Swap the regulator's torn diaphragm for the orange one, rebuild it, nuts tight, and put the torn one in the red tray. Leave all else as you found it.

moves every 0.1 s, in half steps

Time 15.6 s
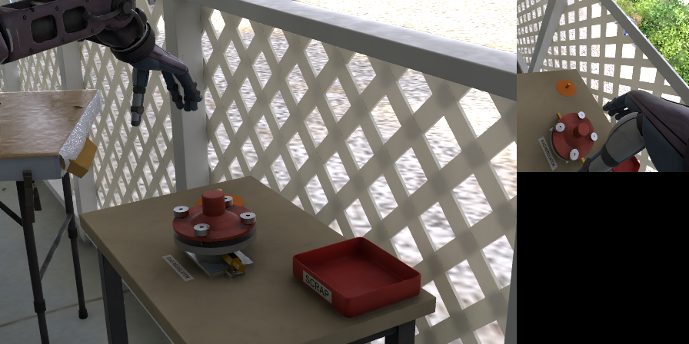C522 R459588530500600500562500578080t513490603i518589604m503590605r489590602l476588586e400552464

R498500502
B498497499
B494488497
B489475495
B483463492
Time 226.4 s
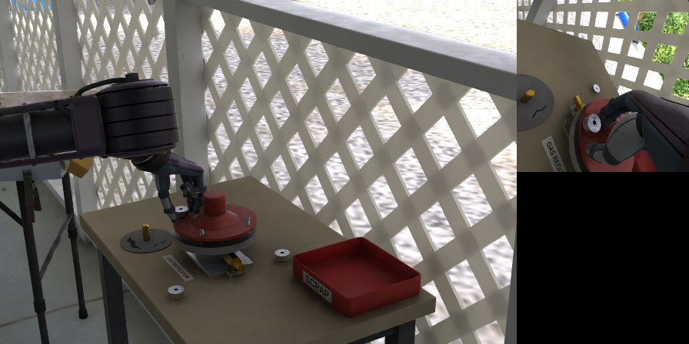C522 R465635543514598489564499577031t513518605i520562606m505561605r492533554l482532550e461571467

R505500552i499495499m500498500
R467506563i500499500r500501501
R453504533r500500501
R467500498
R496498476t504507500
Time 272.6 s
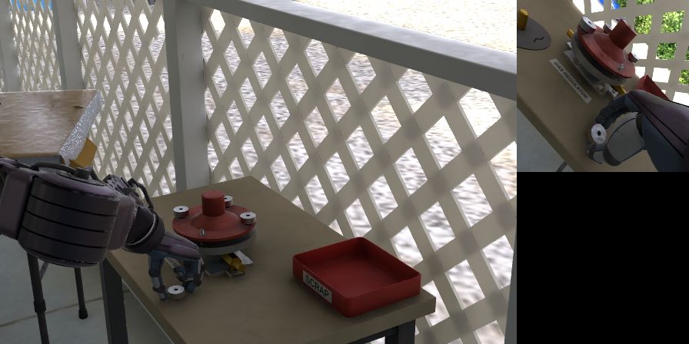C522 R463652509500600500580500561028t513519604i520559606m505560605r492533556l482533550e447586431

Rt500504500i500494500m500495500
Rt500504500i500494500m500495500
Rt500504500i500494500m500495500
Rt500499500i500499500m500494500
Rt500505499i500497499m500498499r500500499
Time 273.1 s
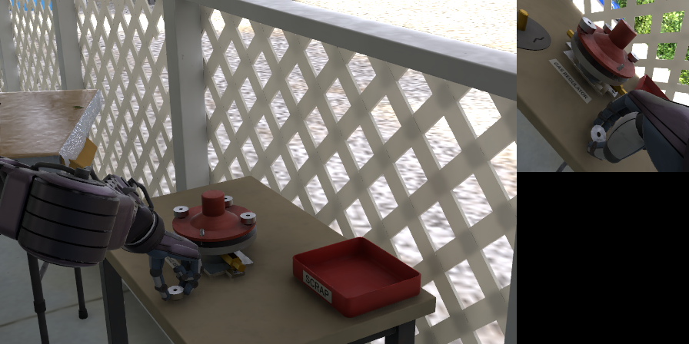C522 R463652509500600500580500561020t512521605i520554606m505554606r492533556l482533550e447586431

Rt501510497i499495498m500497498r500500498l500500498
Rt501513497r500500497l501500498
Rt501510498
Rr500500498l501500498
Rm500496498r500500498
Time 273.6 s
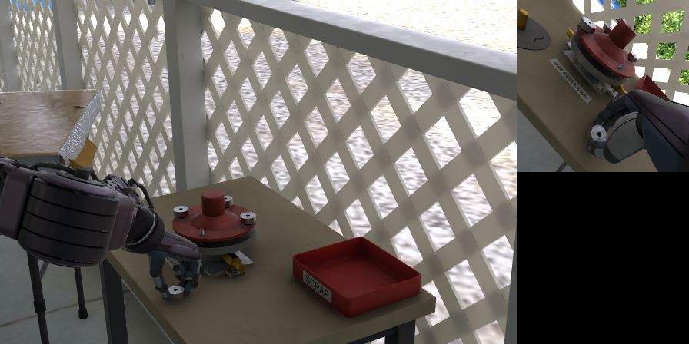C522 R463652509500600500580500561019t513522604i520554606m505555605r492533553l483533548e447586431

Rr500500498l500500498
Rr500500498l500500498
Rt501510498r500500498
R498488502500504500500i499495499r500500498l500500498
R501470504500510500500r500501498
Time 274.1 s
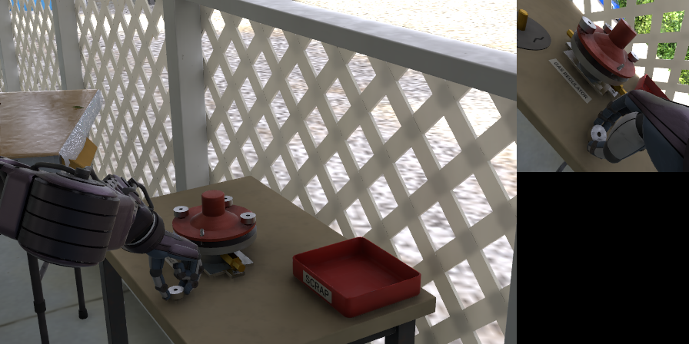C522 R463652509500600500580500560019t513522605i520554606m506554605r492533550l482533545e447586431

R504446511500518500500t501510497i499494498l500501498
R508430521500528500500m500495499
R512422532500534500500t500511497r500501499e530476543
R518422543500538500500l500501499e540468560
R522432553500538500500t501512497m499495498e540446576
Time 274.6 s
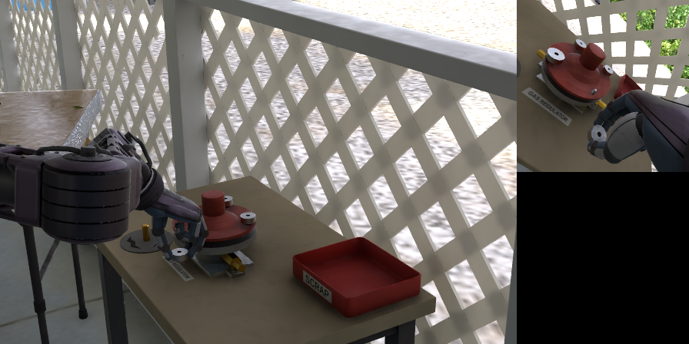C522 R466636514500600500591500540019t512522604i520553605m506554605r492535548l482534543e452582438

R525440558500536500500r499501499e536414595
R529450558500534498500l500501500e526406595
R528466554500530498500e516424587
R520492543500524498500
R511516526500516500500
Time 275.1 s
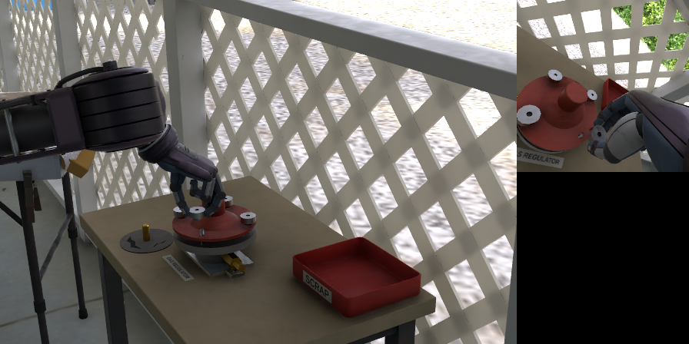C522 R472627527500600500599500515018t513523604i520553605m505554605r491536547l482535543e458564459

R504526509500508500500
hold
hold
R496500501
hold
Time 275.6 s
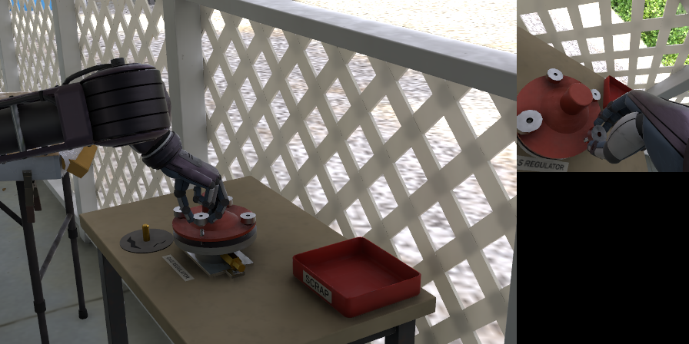C522 R473630528500600500599500511018t513523604i520553605m505554605r491536547l482535543e459565462

hold
R498502502
R498504502
R498510502
R498514502
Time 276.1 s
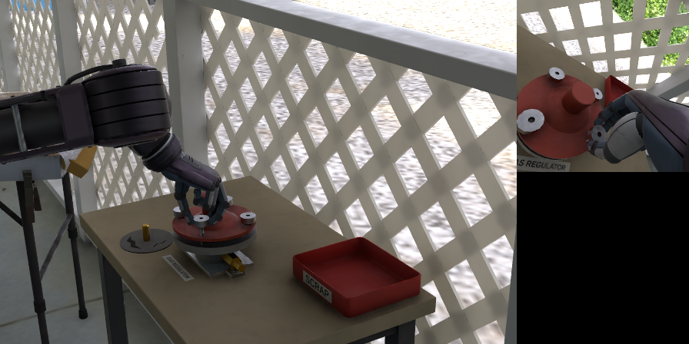C522 R473632529500600500599500512018t513523604i520553605m505554605r491536547l482535543e459565462

R498516500
R498514500
R498510500
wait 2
Rt500510498i500496499m500496499
Rt500504499i500498499m500498499
Rt500499500i500501500m500501500
Rt500497500i500503500m500503500
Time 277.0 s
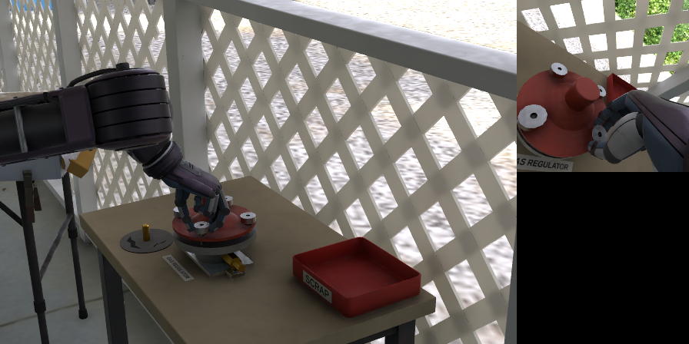C522 R473634529500600500599500512020t512522604i520554605m505555605r491536547l482535543e460567463

Rt500495500i500505500m500505500
hold
Rt500498500i500504500m500503500r500500501l500500501
Rr500498503l501498504
Rr500499505l500499503
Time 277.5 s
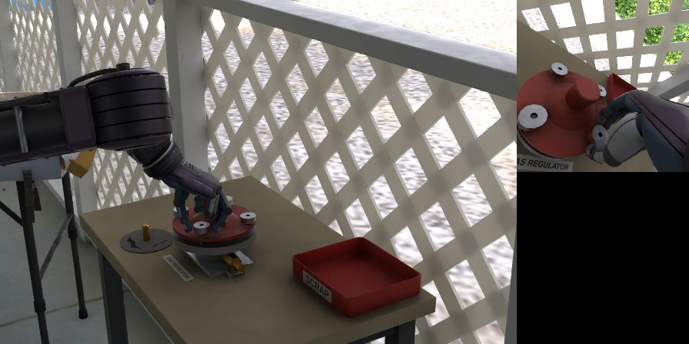C522 R473635529500600500599500512029t512517604i520559605m505560605r491535548l482535544e460567463

Ri500501500r500499503l501498504
Rl500500503
Rr500500502l500500501
Rl500500501
Rl500500501
Rr500500502
hold
R496498499r500500502
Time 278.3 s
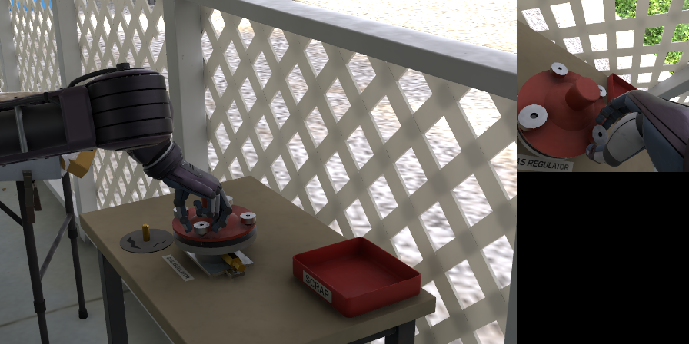C522 R473635529500600500599500512030t512518604i520560605m505560605r491534554l482534549e460567463

Rl501500501
hold
hold
R496498511l500499500
R493496520
R480496526
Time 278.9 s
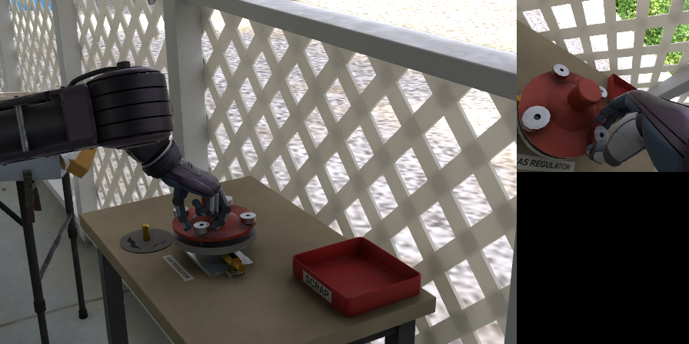C522 R473634530500600500599500511030t512518604i520560605m505560605r491534555l482533550e460566465

R471498518
R479500475500502500500m501500500e496498478
R498500435e487506431
R529500436m500494499
R546500471m499492498
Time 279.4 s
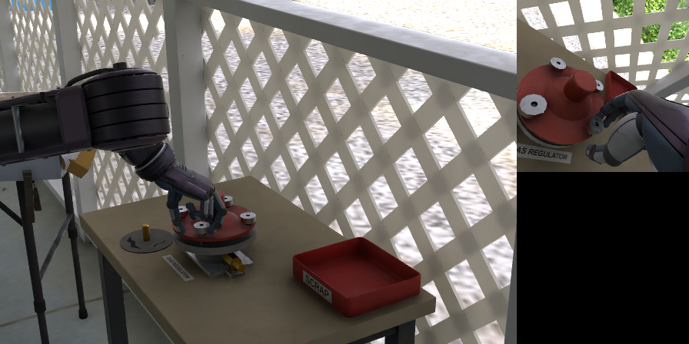C522 R472634524500600500599500511032t512518604i521564606m506562606r491534555l482533550e459566458

R535498536m499498499
R506500578
R468500567m500501500
R448500526t508506500
R460500461m500501501e495502464
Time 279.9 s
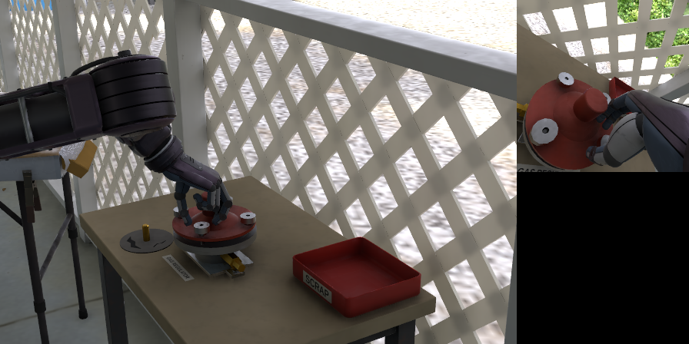C522 R472634533501600500599499510032t512517604i519564605m505560605r491534555l482533550e460564469

R486504425t501502500i501496500
R526502434
R546502471m499493498
R537498536i499495499m500498499
R506500576i500499500
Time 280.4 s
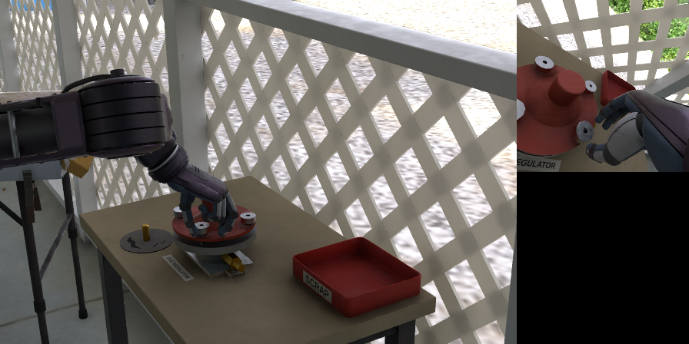C522 R476634525500600500599500511029t512518604i520560605m505560605r491534555l482533550e459567460

R467500565e508478574
R446498528t509506500e501484536
R459500463e495504464
R486504427t501501500e491522416
R526504434e489524419
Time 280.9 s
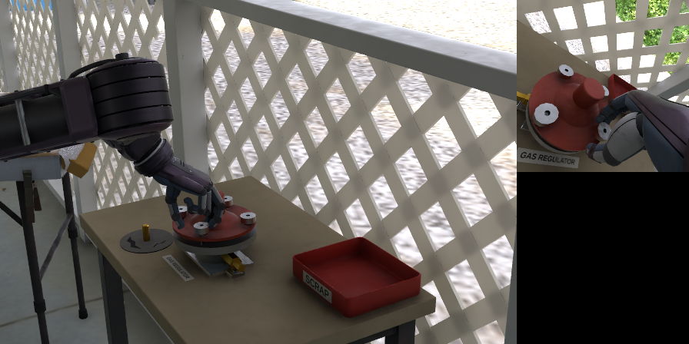C522 R470634528501600500599499511033t513519604i521563606m506566606r491534555l482533550e459565463

R546502471m499493499e493510465
R535498534m500498500
R506498576
R467500565m500501500
R448500528t508506500
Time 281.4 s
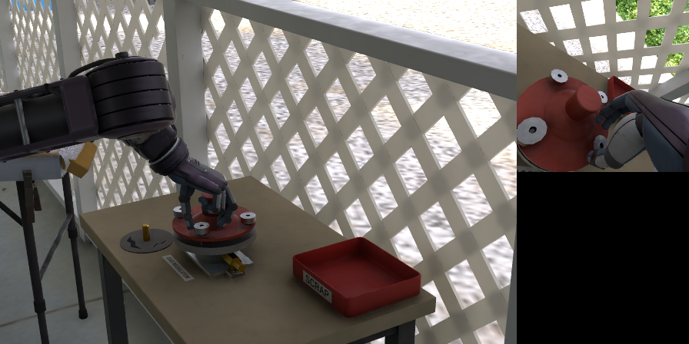C522 R474634533500600500599500511033t510515605i520561606m505560605r491534555l482533550e460564468

R459502463
R485504428
R524502434t499500500e489522417
R546502471t499500500m499493499e493508463
R535498534i499496499m500498500
